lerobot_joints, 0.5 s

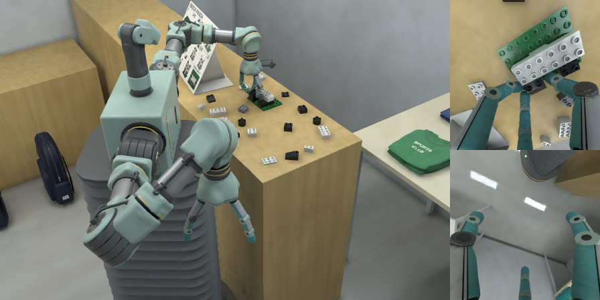R joints 170 80 -131 117 -135 164 118, 277 -441 1246, 0 0 -100, 89 46 0, 142, tips 0 -82 147, 71 41 147, -71 41 147. L joints 75 93 -82 93 -119 99 -87, 331 607 990, 1 -2 -100, 55 -83 2, 29, tips 0 46 146, 10 -6 146, -10 -6 146. Torso joints 435. Base. Camera 371 -1242 2048, -7 80 -59, 100 5 -5
{"right_j1.pos": 170.2, "right_j2.pos": 80.4, "right_j3.pos": -131.3, "right_j4.pos": 117.1, "right_j5.pos": -135.2, "right_j6.pos": 164.0, "right_j7.pos": 117.7, "right_grip.pos": 100, "right_thumb_x.pos": 0.0, "right_thumb_y.pos": -81.8, "right_thumb_z.pos": 146.7, "right_index_x.pos": 70.7, "right_index_y.pos": 40.8, "right_index_z.pos": 146.7, "right_middle_x.pos": -70.7, "right_middle_y.pos": 40.8, "right_middle_z.pos": 146.7, "left_j1.pos": 75.3, "left_j2.pos": 93.2, "left_j3.pos": -82.3, "left_j4.pos": 93.5, "left_j5.pos": -118.7, "left_j6.pos": 98.8, "left_j7.pos": -86.5, "left_grip.pos": 21, "left_thumb_x.pos": 0.0, "left_thumb_y.pos": 45.5, "left_thumb_z.pos": 146.3, "left_index_x.pos": 9.5, "left_index_y.pos": -5.6, "left_index_z.pos": 146.4, "left_middle_x.pos": -9.9, "left_middle_y.pos": -5.7, "left_middle_z.pos": 146.4, "t1.pos": 435.0, "forward.pos": 0.0, "left.pos": 0.0, "turn_left.pos": 0.0}

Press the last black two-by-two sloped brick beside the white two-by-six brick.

{"right_j1.pos": 170.2, "right_j2.pos": 80.4, "right_j3.pos": -131.3, "right_j4.pos": 117.1, "right_j5.pos": -135.3, "right_j6.pos": 164.0, "right_j7.pos": 117.6, "right_grip.pos": 100, "right_thumb_x.pos": 0.0, "right_thumb_y.pos": -81.8, "right_thumb_z.pos": 146.7, "right_index_x.pos": 70.7, "right_index_y.pos": 40.8, "right_index_z.pos": 146.8, "right_middle_x.pos": -70.7, "right_middle_y.pos": 40.8, "right_middle_z.pos": 146.8, "left_j1.pos": 77.4, "left_j2.pos": 94.9, "left_j3.pos": -77.7, "left_j4.pos": 97.4, "left_j5.pos": -122.2, "left_j6.pos": 107.6, "left_j7.pos": -76.1, "left_grip.pos": 21, "left_thumb_x.pos": 0.0, "left_thumb_y.pos": 45.9, "left_thumb_z.pos": 146.2, "left_index_x.pos": 9.9, "left_index_y.pos": -5.8, "left_index_z.pos": 146.5, "left_middle_x.pos": -10.3, "left_middle_y.pos": -5.8, "left_middle_z.pos": 146.5, "t1.pos": 435.0, "forward.pos": 0.0, "left.pos": 0.1, "turn_left.pos": 0.0}
